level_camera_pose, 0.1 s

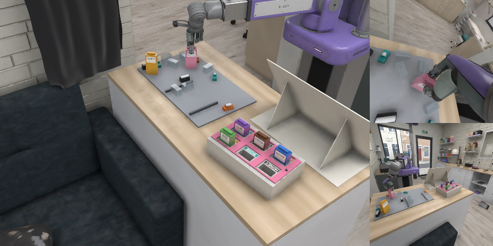R 34 886 1533, 0 99 -14, -3 14 99, 21, tips 14 26 122, 24 61 123, 6 62 123, -8 30 73, -17 31 64. Base. Camera 1869, 1 65 76, 100 -1 0
R509722633500599486497514599021t500500500i500500500m500500500r500500500l500500500 B500500500

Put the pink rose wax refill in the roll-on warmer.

R509722633500599486497514599006t502516496i499492498m499492497r500499496l501499496
